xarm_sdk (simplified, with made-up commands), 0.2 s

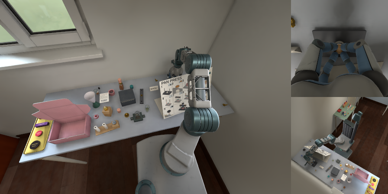R 678 -169 852, 0 0 -100, -61 -79 0, 17, tips 0 -19 156, 18 0 155, 0 17 155, -18 0 155. Base. Head -6 54. Camera 13 156 1555, 58 -6 -81, -10 -100 0
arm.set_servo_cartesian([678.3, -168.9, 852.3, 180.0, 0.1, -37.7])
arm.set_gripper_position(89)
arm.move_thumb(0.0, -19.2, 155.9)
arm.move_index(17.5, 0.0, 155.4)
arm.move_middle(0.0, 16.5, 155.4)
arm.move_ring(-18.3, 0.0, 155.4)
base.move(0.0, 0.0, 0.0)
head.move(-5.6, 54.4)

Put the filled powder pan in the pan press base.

arm.set_servo_cartesian([678.1, -168.7, 852.0, 179.9, 0.1, -37.7])
arm.set_gripper_position(12)
arm.move_thumb(0.0, -18.3, 154.8)
arm.move_index(14.5, 0.0, 153.4)
arm.move_middle(0.0, 13.5, 153.4)
arm.move_ring(-14.8, 0.0, 153.4)
base.move(-0.2, 0.0, 0.0)
